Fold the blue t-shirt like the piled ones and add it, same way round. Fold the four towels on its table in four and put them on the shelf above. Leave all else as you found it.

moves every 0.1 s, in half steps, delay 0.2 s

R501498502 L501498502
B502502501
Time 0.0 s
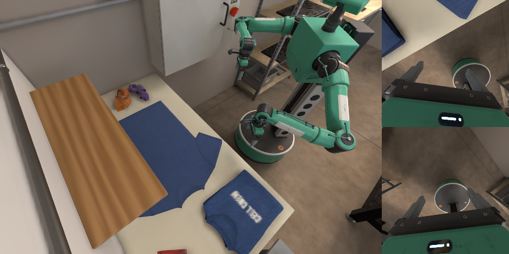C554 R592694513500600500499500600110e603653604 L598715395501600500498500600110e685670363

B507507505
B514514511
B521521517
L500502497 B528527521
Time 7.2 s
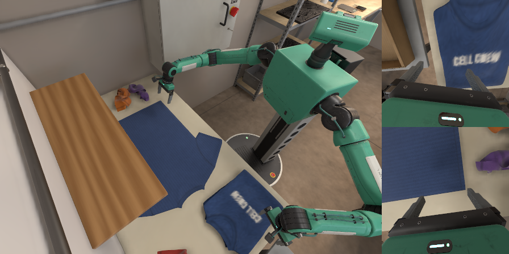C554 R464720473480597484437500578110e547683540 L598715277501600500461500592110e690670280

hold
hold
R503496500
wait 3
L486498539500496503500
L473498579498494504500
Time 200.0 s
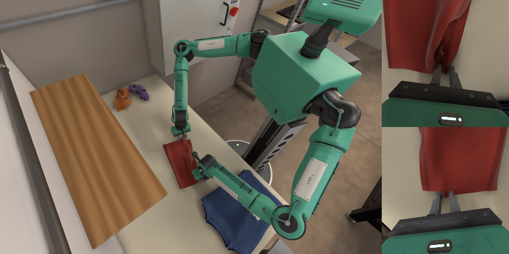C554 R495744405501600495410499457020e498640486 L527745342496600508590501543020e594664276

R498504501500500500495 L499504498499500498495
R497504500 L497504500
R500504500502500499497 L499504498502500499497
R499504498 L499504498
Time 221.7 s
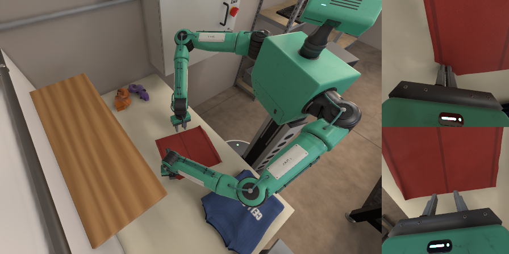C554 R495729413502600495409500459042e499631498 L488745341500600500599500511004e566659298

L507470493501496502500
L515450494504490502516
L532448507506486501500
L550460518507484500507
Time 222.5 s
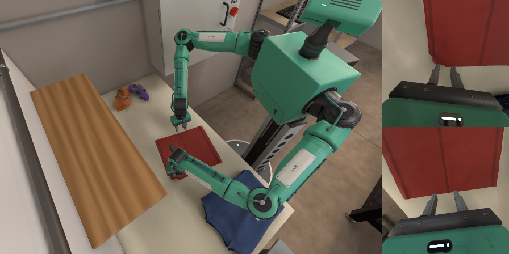C554 R495729413502600495409500459042e499631498 L498733343498600505597501525032e574657287

L562494534503488500500
L560496536503488500505
L560496538503488500500
L555496535503488500500
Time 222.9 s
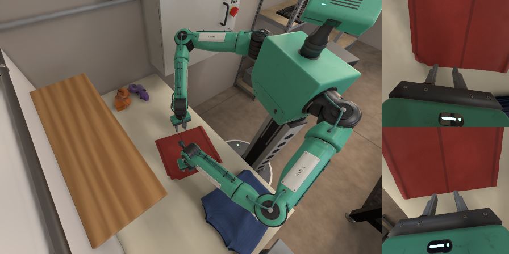C554 R495729413502600495409500459042e499631498 L511732351496600507594501535042e580659283

L535498521
hold
L503498500
hold
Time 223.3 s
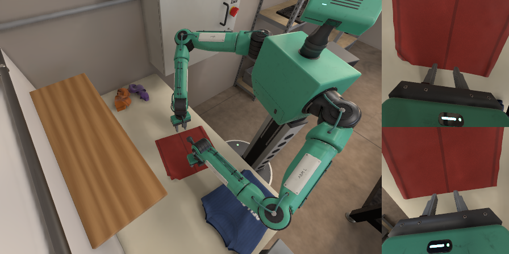C554 R495729413502600495409500459042e499631498 L520731356495600508591501541042e582661282

R503502500 L503500500
R500516500 L503514498
R497530500 L504528495500498500500
R496538498500498500500 L503536493
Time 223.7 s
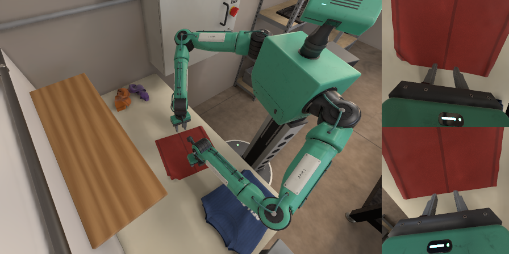C554 R495729413502600495409500459042e499631498 L520731356496600508591501541042e582661282

R498538497500498500497 L501536492499498498497
R498538497 L503534493500498500497
R496534498e498516480 L504530495500498500500e501508504
R499522498501498502500e498508487 L503520498
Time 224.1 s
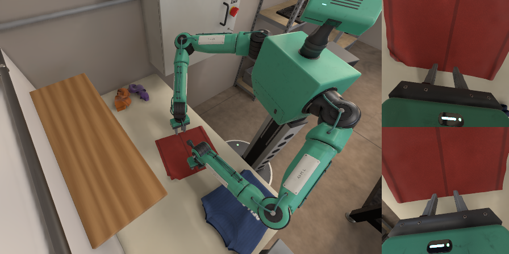C554 R494738412503600495409500458039e499637495 L520739355496600508591500542039e584665284

Re499504491
R501498502500500500500
R501498502
hold
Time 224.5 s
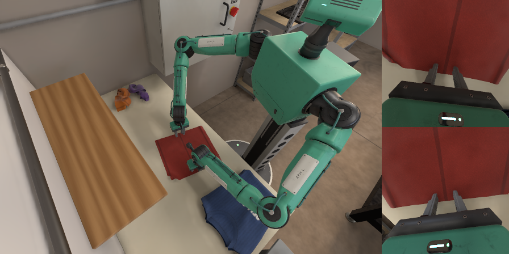C554 R493742412502600496410500457039e499638493 L520743354496600508590500543039e584665284

R503500500 L502500499
R503502500 L502502499
R503504500 L503504500
R502504499 L501504502
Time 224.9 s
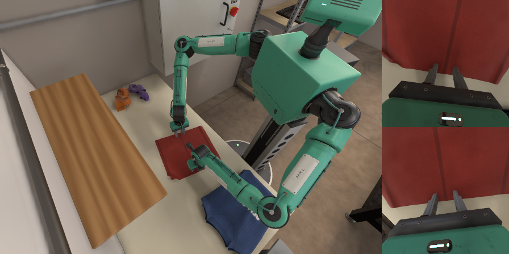C554 R493742412502600496409500458039e499638493 L521743354496600508590500543039e584665284

R502504499 L501504502
R502504499 L503504500
R503504500 L503504500
R503504500500500500492 L500504500500500500495
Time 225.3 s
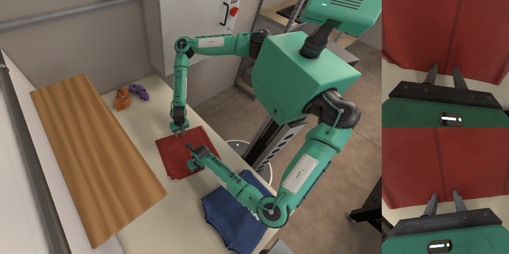C554 R493744412502600496409500458039e499639493 L520744354496600508590500543039e584666284

R503506500 L500504500
hold
R501504502 L502504499
R501504502500500500495 L500506500500500500492
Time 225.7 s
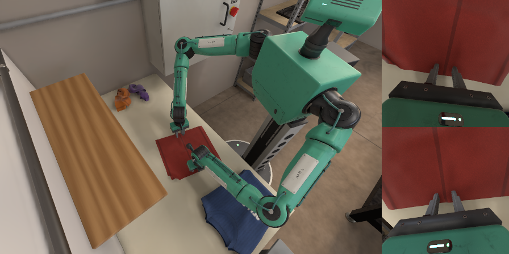C554 R493744412502600495409500458032e499639492 L521745355497600508590500543034e584666285

hold
R504506502500500500494 L502504499500500500494
hold
R504504502500500500493 L502504499500500500494
